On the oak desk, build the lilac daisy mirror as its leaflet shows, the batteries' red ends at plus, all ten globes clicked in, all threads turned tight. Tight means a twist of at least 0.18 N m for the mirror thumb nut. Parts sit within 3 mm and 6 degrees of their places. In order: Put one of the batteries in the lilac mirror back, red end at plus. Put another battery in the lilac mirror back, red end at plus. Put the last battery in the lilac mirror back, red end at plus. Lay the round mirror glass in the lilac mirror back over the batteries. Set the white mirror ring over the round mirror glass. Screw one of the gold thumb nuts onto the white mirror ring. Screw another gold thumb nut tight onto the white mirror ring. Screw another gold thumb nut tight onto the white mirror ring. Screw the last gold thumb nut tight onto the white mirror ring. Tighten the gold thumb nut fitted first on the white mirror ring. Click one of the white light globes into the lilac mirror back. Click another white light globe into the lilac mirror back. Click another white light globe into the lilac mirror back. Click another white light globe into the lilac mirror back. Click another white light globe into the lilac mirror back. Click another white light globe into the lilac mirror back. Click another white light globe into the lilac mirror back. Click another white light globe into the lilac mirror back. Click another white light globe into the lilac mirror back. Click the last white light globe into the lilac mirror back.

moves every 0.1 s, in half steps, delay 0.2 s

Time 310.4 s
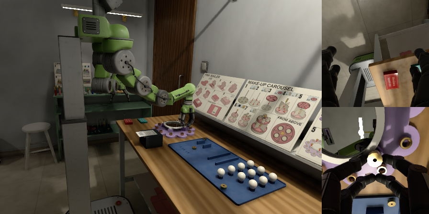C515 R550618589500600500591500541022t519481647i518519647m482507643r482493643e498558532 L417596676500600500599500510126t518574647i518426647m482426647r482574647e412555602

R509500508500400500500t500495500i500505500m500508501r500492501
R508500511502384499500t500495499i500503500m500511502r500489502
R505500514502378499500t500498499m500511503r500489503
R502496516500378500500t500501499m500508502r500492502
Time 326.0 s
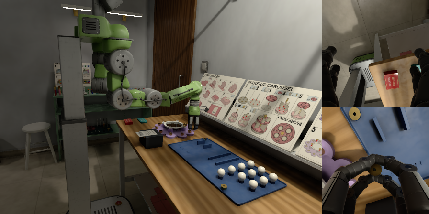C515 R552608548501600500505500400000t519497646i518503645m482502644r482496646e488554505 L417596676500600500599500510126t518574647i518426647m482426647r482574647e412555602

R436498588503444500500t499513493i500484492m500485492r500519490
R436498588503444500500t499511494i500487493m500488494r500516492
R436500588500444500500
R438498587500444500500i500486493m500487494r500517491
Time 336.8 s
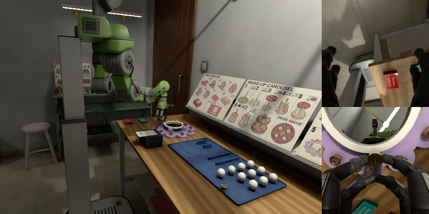C515 R506618611500600499443499418019t518483646i518518646m482505642r482495642e476557540 L417596676500600500599500510126t518574647i518426647m482426647r482574647e412556602

R516496505502616499500
R517496502500616500500
R516496498500616500500
R516496495502616499500
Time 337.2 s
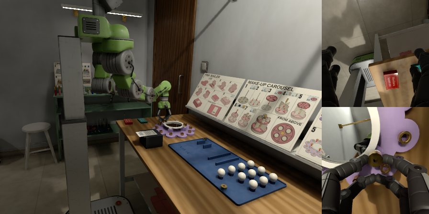C515 R509618613500600500401500486019t518483646i518518646m482505642r482495642e478556542 L417596676500600500599500510126t518574647i518426647m482426647r482574647e412556602

R516496491502616499500
R513496488500616500500
R511496484500618500500
R510496483500618500500
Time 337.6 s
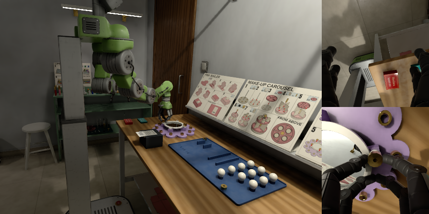C515 R513618612500600500423500563019t519483646i518517646m482505642r482495642e479558542 L417596676500600500599500510126t518574647i518426647m482426647r482574647e412556602

R506496481500616500500
R500496480500616500500
R497496480500616500500
R494496482500616500500
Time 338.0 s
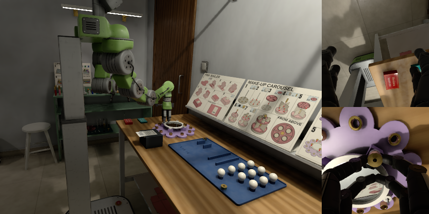C515 R514618609500600500495500600019t519482646i518517646m482505642r482495642e480560540 L417596676500600500599500510126t518574647i518426647m482426647r482574647e412556602

R492496483500612500500
R489496486500600500500
R492496489501568502500
R495496494501534502500
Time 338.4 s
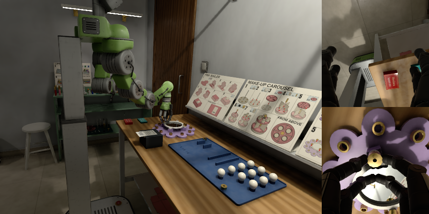C515 R513618606500600500568500573019t518482646i518517646m482505642r482495642e479564537 L417596676500600500599500510126t518574647i518426647m482426647r482574647e412556602

R498496497500512500500
hold
hold
hold
